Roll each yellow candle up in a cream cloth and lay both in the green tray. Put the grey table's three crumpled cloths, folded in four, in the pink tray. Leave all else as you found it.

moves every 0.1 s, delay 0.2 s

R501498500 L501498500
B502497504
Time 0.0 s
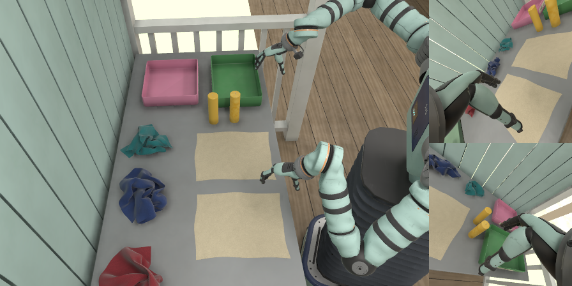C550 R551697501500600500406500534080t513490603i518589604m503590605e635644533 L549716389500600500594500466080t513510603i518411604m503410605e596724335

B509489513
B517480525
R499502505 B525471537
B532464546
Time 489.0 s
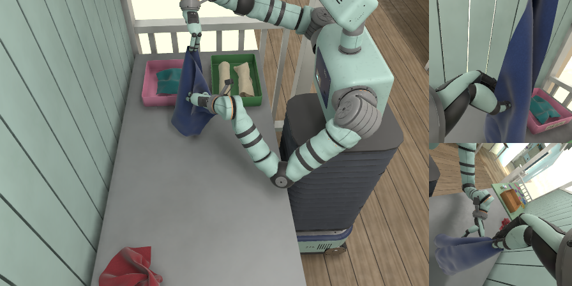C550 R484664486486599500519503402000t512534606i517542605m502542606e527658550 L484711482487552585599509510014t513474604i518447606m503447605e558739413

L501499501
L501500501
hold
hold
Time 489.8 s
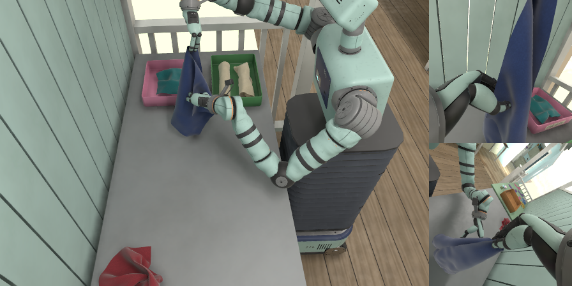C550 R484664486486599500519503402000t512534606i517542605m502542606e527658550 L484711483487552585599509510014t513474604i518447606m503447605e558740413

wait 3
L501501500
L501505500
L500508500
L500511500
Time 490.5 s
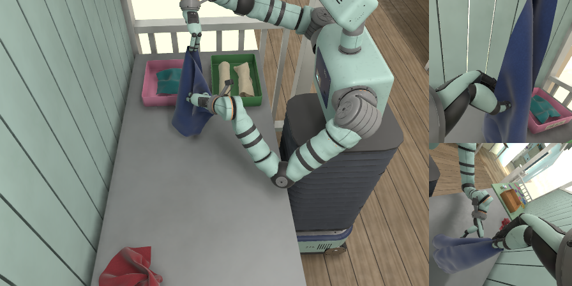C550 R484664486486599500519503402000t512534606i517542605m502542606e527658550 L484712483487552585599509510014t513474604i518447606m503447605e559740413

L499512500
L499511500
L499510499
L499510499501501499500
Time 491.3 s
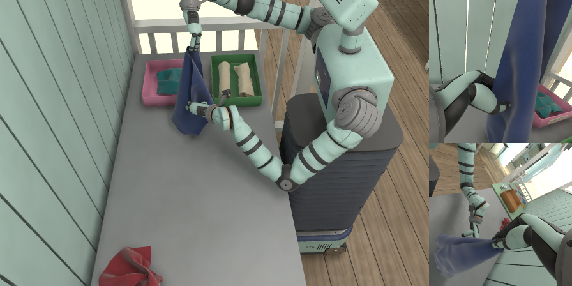C550 R484664486485599500519503402000t512534606i517542605m502542606e527658550 L482723483492549587600507505014t513474604i518447606m503447605e562742410

L497508497506509497500
L497508497506509497500
L498506497505507497500
R501499501500500499500 L498504498503505498500
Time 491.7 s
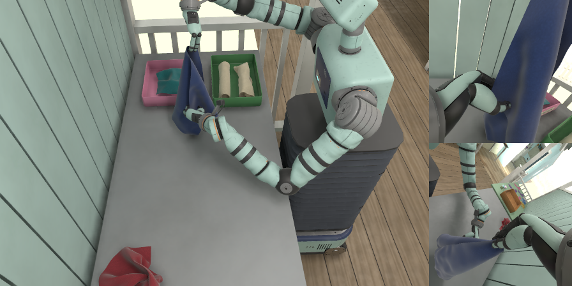C550 R484664486486599500519503402000t512534606i517542605m502542606e527658550 L481727482505543590600503493014t513474604i518447606m503447605e561740407

hold
R502498500 L501499500
hold
hold
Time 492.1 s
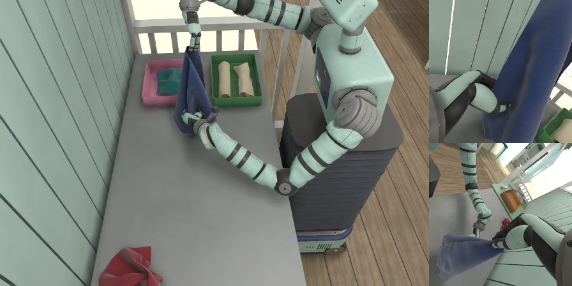C550 R484664486486599500519502402000t512534606i517542605m502542606e527658550 L480729481514538592599500485014t513474604i518447606m503447605e560739406

hold
hold
hold
hold
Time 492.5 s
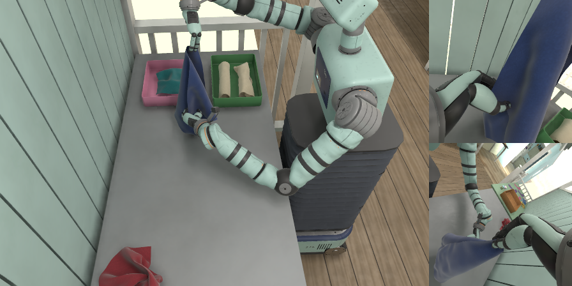C550 R484664486486599500519502402000t512534606i517542605m502542606e527658550 L480729481514538592599500485014t513474604i518447606m503447605e560739406

hold
hold
hold
hold
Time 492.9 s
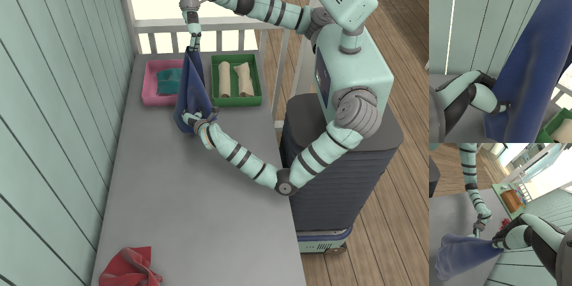C550 R484664486486599500519502402000t512534606i517542605m502542606e527658550 L480729481514538592599500485014t513474604i518447606m503447605e560739406

hold
hold
hold
hold
hold
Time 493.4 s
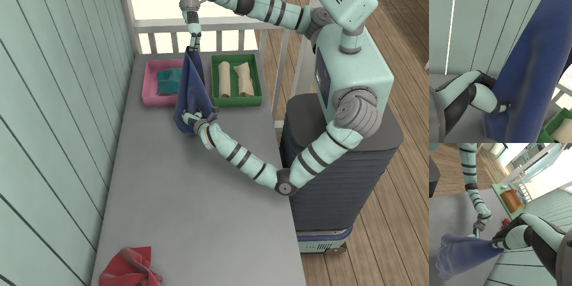C550 R484664486486599500519502402000t512534606i517542605m502542606e527658550 L480729481514538592599500485014t513474604i518447606m503447605e560739406

hold
hold
hold
hold
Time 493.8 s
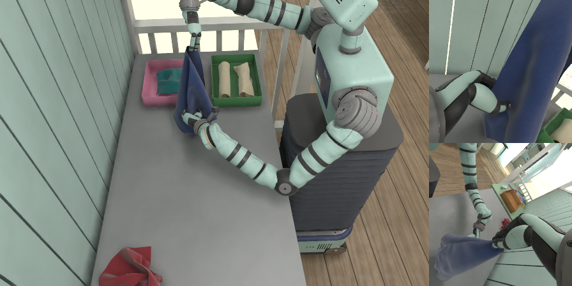C550 R484664486486599500519502402000t512534606i517542605m502542606e527658550 L480729481514538592599500485014t513474604i518447606m503447605e560739406

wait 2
Lt500496500i500505500m500504500
L501498500t500495500i500506500m500505500
Lt500495500i500506500m500505500
Lt500496500i500506500m500505500
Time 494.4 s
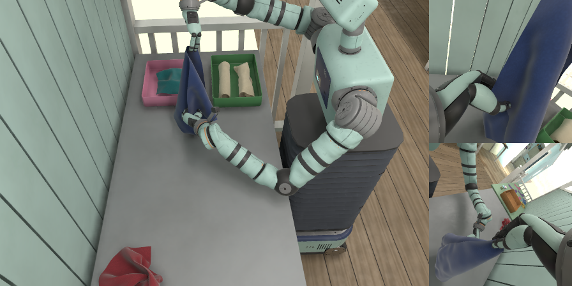C550 R484664486486599500519502402000t512534606i517542605m502542606e527658550 L480729481514538592599500485012t513473604i518448606m503448605e560739406

Lt500496500i500506500m500505500
L501498500t500496500i500507499m500506500
Lt500495500i500507498m500506500
Lt500495500m500506500
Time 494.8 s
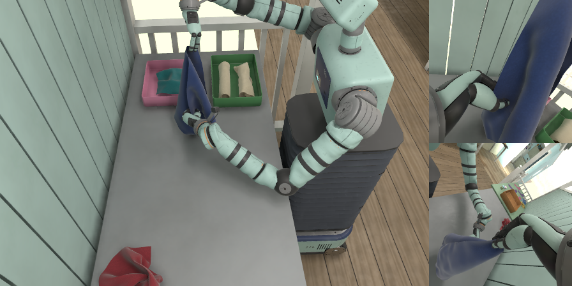C550 R484664486486599500519502402000t512534606i517542605m502542606e527658550 L480729481514538592599500485000t513467605i518456606m503455606e559739406

Lt500494499m500505499
Lt501492498i499506498
Lt501487496i498508497m501505497
Lt502483494i498510495m501506496
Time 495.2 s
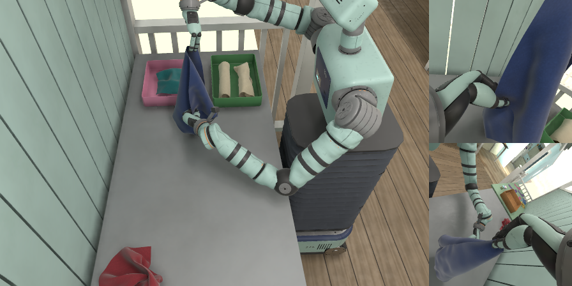C550 R484664486486599500519502402000t512534606i517542605m502542606e527658550 L480729481514538592599500485000t512468606i519459605m503459607e559739406

hold
L500498499i498510496
hold
L500498499
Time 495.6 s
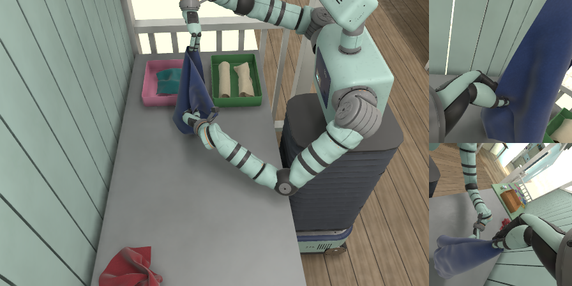C550 R484664486486599500519502402000t512534606i517542605m502542606e527658550 L480729481514538592599500485000t513467606i519459605m503459606e559739406

L500498499
L500497499
L500497499
L500498499
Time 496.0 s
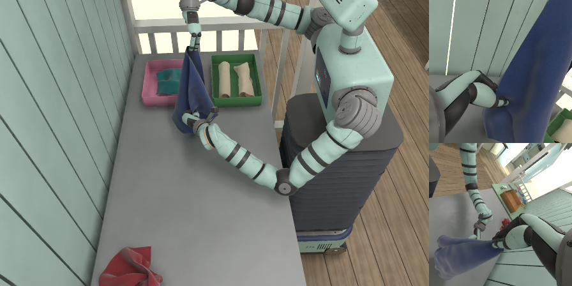C550 R484664486486599500519502402000t512534606i517542605m502542606e527658550 L479729480514538592599500485000t511467605i516460605m503459606e559738405

hold
hold
hold
hold
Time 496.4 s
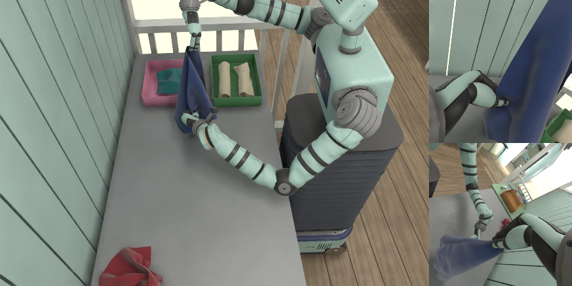C550 R484664486486599500519502402000t512534606i517542605m502542606e527658550 L479729480514538592599500485000t511467605i516460605m503459606e559738405

hold
hold
hold
hold
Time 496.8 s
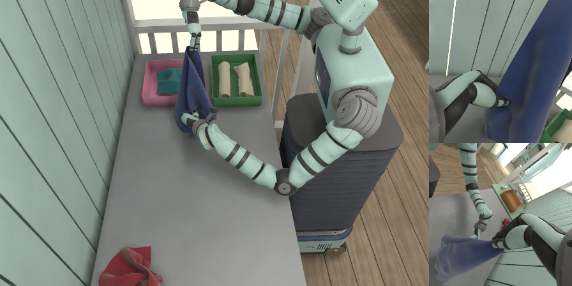C550 R484664486486599500519502402000t512534606i517542605m502542606e527658550 L479729480514538592599500485000t511467605i516460605m503459606e559738405

hold
hold
hold
hold
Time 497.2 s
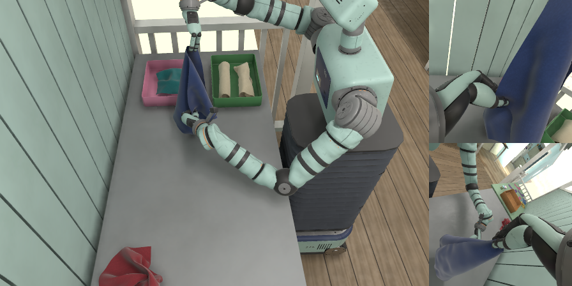C550 R484664486486599500519502402000t512534606i517542605m502542606e527658550 L479729480514538592599500485000t511467605i516460605m503459606e559738405

hold
hold
hold
hold
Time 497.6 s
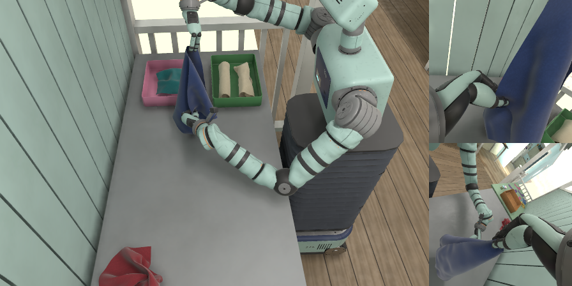C550 R484664486486599500519502402000t512534606i517542605m502542606e527658550 L479729480514538592599500485000t511467605i516460605m503459606e559738405

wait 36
R502499502500500501500 L502496495497500501500
R503499503 L504494489494499502500
R504499504500500501500 L506492483491499503500
R505499506500500501500 L507490479488499505500
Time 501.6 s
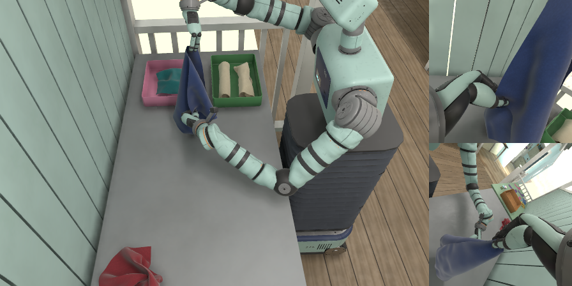C550 R484664487486599500519503402000t512534606i517542605m502542606e527658551 L479728478513541590599501486000t511467605i516460605m503459606e559738403

R506500506500500501500 L507488478487499505500
R505501506500500501500 L507487478487499504500
R505502507500501501500 L507486479487499505500
R505502506500501501500 L507486480487498505500
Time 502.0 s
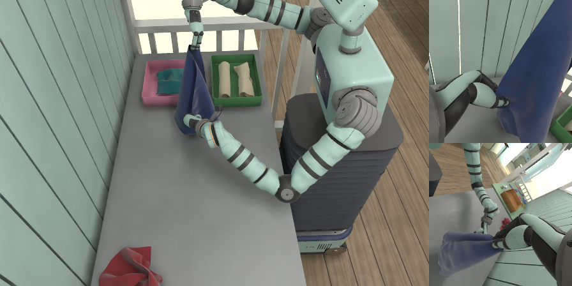C550 R485664489484599500519503402000t512534606i517542605m502542606e528659554 L482725470508555583599504487000t511467605i516460605m503460606e559734396

R505503506500500501500 L507485481487498505500
R505503506 L508485483487499504500
R505504506500500501500 L508485484487499504500e495485488
R505505506 L507484484487499505500
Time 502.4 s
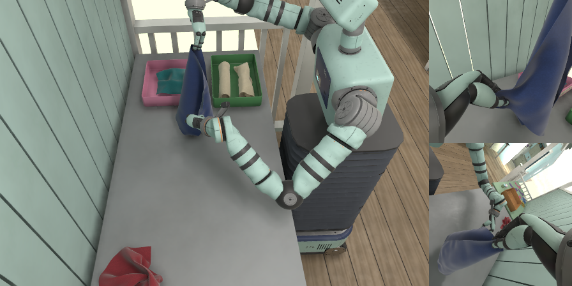C550 R487666492482598500518503402000t512534606i517542605m502542606e528662559 L484719459501573569599510489000t511467605i516460605m503460606e557726385

R505505507499500501500 L507484485487499505500
R505505507500500501500 L507484486487499504500
R505506506500501501500 L507484487487499504500
R505507506500501501500 L507483488487498504500
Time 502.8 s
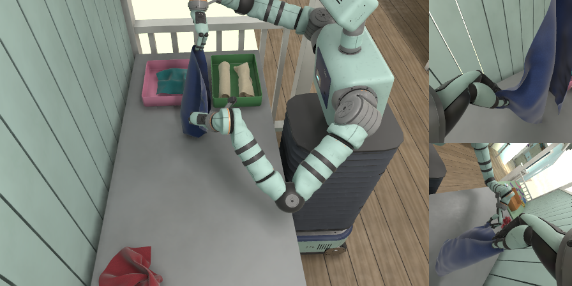C550 R488668494481598500518503402000t512534606i517542605m502542606e529664562 L487714452494583555598514489000t511467605i516460605m503460606e556721380

R505507506500500501500 L507483490487498504500
R505508506500500501500 L507483491487499505500
R505509507500500501500 L507483492487499505500
R505509507500500501500 L508482493486499504500
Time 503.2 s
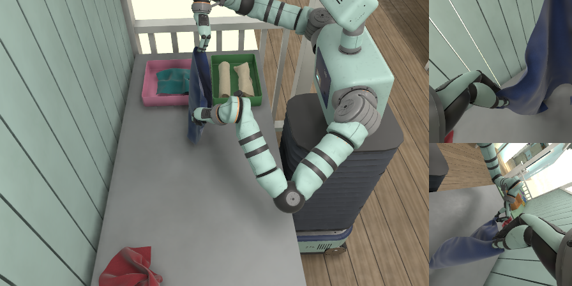C550 R490673497479598500517504401000t512534606i517542605m502542606e530668567 L490707445487593535598519488000t511467605i516459605m503460606e553710374

R505510506500500501500 L507482494486498504500
R505511506500500501500 L507483495487498504500
R505511506500500501500 L507483497487499504500e490482503
R505511506500501501500 L507483498487499505500
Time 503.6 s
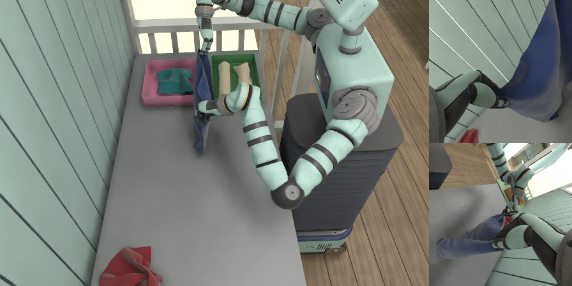C550 R491677499477597500517504401000t512534606i517542605m502542606e531672571 L492701442480597517597522486000t511467605i516459605m503460606e550701373

R505512506499501501500 L507483499487498505500
R505512506 L507483501487498504500
R504510505500500501500 L506486502490499503500
R503507504 L505490501493499503500
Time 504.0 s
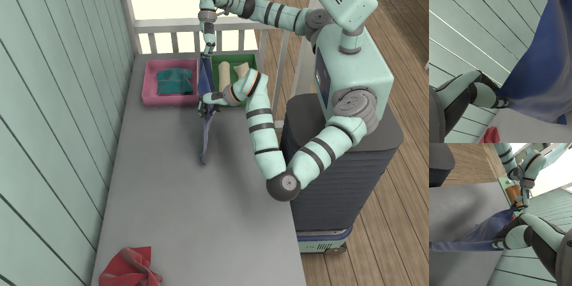C550 R493684502475597499516503401000t512534606i517542605m502542606e534678576 L494693440472596494595527484000t511467605i516459605m503460606e545689375

R502503502 L503494500
R502500500 L502497500499500500500
hold
hold
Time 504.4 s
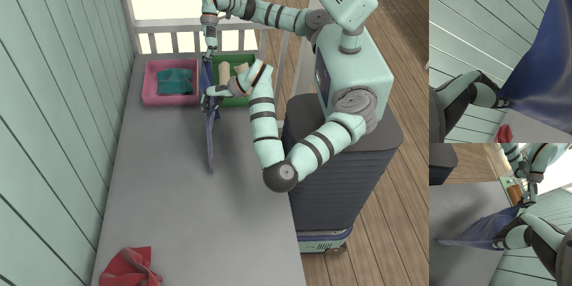C550 R494687504474597500515504401000t512534606i517542605m502542606e534679577 L496690440469594485594528482000t511467605i516459605m503460606e544685375

hold
hold
hold
hold
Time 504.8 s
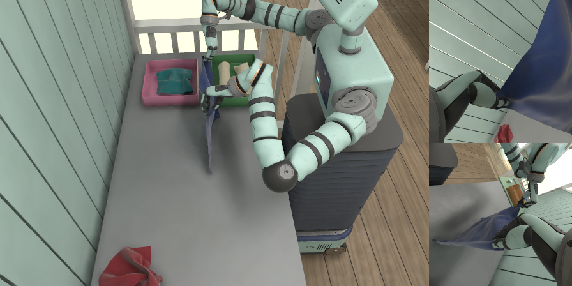C550 R494687503474597500515504401000t512534606i517542605m502542606e534679577 L496690440469594485594528482000t511467605i516459605m503460606e544685375

L502499501
hold
hold
hold
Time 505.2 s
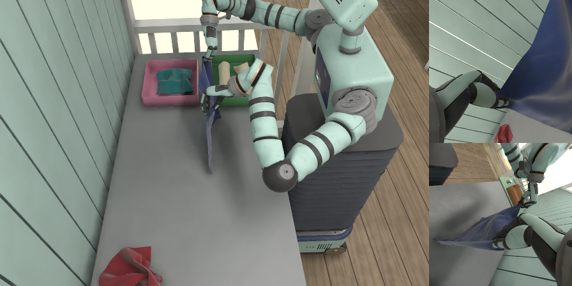C550 R494687503474597500515504401000t512534606i517542605m502542606e534679577 L496690440469594485594528482000t511467605i516459605m503460606e544685375

hold
hold
hold
hold
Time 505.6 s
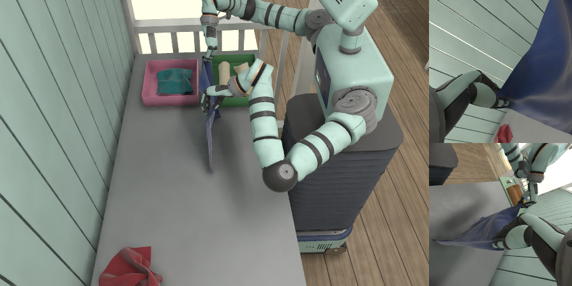C550 R494687503474597500516504401000t512534606i517542605m502542606e534679577 L496690440469594485594528482000t511467605i516459605m503460606e544685376

hold
hold
hold
hold
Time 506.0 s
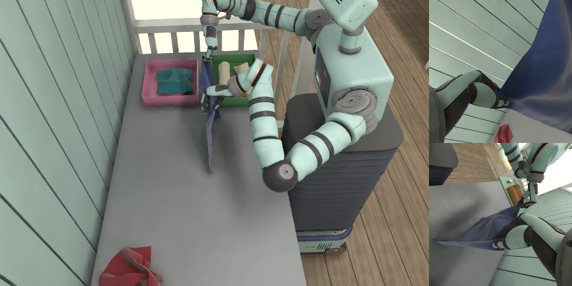C550 R494687503475597500516504401000t512534606i517542605m502542606e534679577 L496690440469594485594528482000t511467605i516459605m503460606e544685376

hold
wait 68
R500501500500500501500 L500500500
R498503500e498508496 L498503500
R496506499500500501500 L496506500500499500500
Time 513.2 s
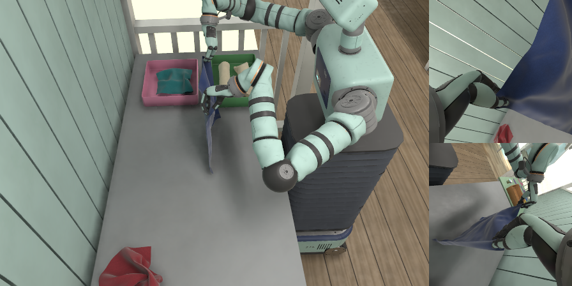C550 R494687503474597500515504401000t512534606i517542605m502542606e534680577 L496690440469594485594528482000t511467605i516459605m503460606e544686376

R494508499 L494508500
R493509500500500501500 L492509500500499501500
R492510500500500502500 L491510500501499501500
R490511500500500502500 L490511500501498501500
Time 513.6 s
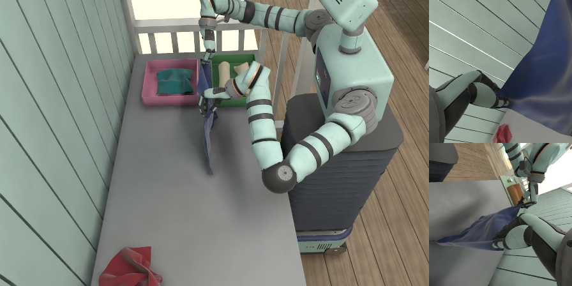C550 R491690503473596500516504401000t512534606i517542605m502542606e534684576 L493694440470594485595528483000t511467605i516459605m503460606e544689376

R489511500500500503500 L489511500500498502500
R488511500 L488512500501498502500
R487512500500500502500 L487512500501498502500
R486513500500500503500 L487512500501498502500
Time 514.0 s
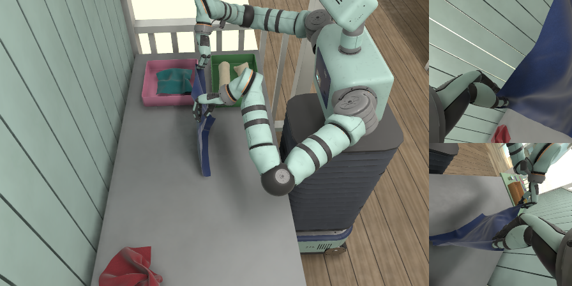C550 R487695503470596500516504401000t512534606i517542605m502542606e534687575 L488698440469594485595529486000t511467605i516459605m503460606e544693378

R486514500500500503500 L487513500501498502500
R486514500500500503500 L486514500501498502500
R486515500500500503500 L485515500501499502500
R485515500500500503500 L485515500502499502500
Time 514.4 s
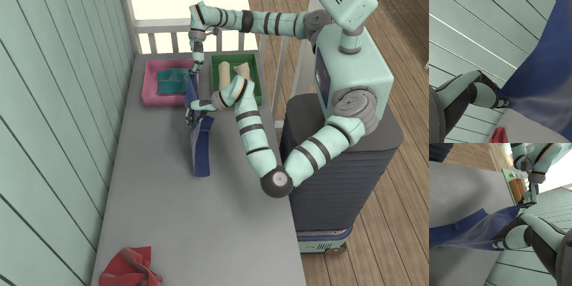C550 R479703503467594499516505401000t512534606i517542605m502542606e533692571 L481706440467593485594532490000t512467605i516459605m503460606e544700380

R485515499500501503500 L485515499502498502500
R485515500500501504500 L485515500502499502500
R484515500500500504500 L484515500502499502500
R484515500500500503500 L484514499502498502500
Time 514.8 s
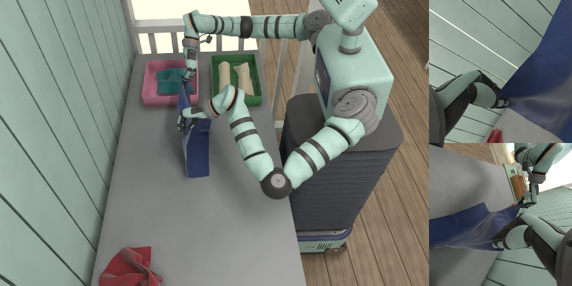C550 R471710503463593499515505401000t512534606i517542605m502542606e532697568 L473713440465593487594534493000t512467606i516459605m503460606e545704381

R485514500500500503500 L485514500502498502500
R485513500500500504500 L485514500501499503500
R485513500500500504500 L485512499501499503500
R485513500500500503500 L485512500502499502500
